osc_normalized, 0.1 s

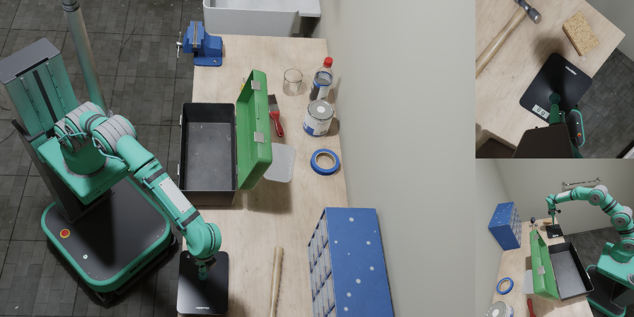R 716 1 62, -1 0 -100, 0 -100 0, 40. Camera 1127 -371 1641, -35 42 -84, 70 71 6

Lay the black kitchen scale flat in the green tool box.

[0.001, 0.002, -0.004, 0.000, 0.000, 0.000, -1.00]
